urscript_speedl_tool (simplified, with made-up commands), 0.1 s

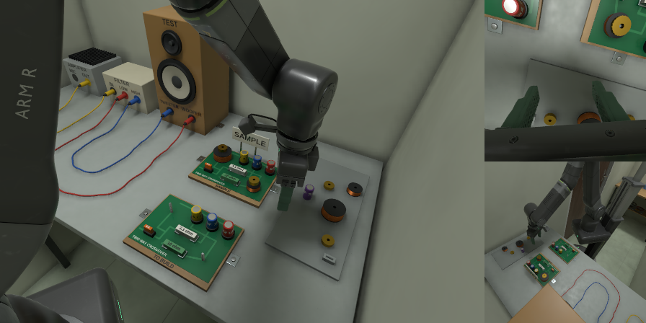R 105 404 373, 0 100 0, 15 0 99, 66. Base. Camera 1310, 3 66 75, 100 -5 0

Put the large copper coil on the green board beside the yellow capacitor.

speedl(in_tool([-0.239, 0.069, 0.016, 0.01, 0.03, -0.34]), a=5)
rq_move(102)
set_base([0.000, 0.000, 0.00])
